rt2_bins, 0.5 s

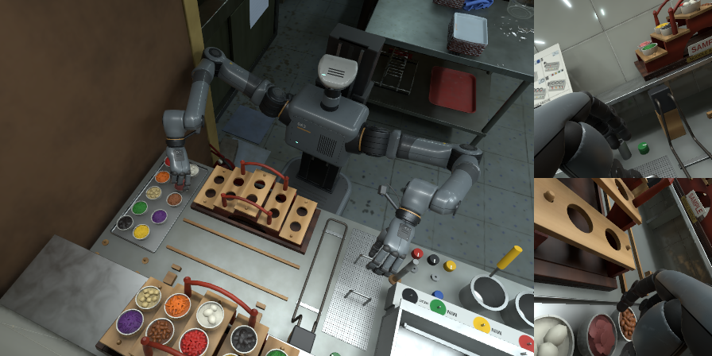R 552 -351 841, 30 -17 -94, 61 79 5, 39, tips 17 9 123, 27 84 125, 6 44 75, -13 40 67. L 551 346 980, 44 -19 -88, -89 -21 -41, 36, tips 17 -20 124, 26 -73 125, 6 -73 125, -15 -73 121. Base. Camera 980 220 1869, -49 -25 -84, -49 87 3

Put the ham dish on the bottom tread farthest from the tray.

0 128 127 108 127 130 129 173 128 133 128 128 123 128 128 128 128 128 128 128 128 128 128 128 128 128 159 128 128 128 128 128 128 128 128 128 128 128 128 128 128 128
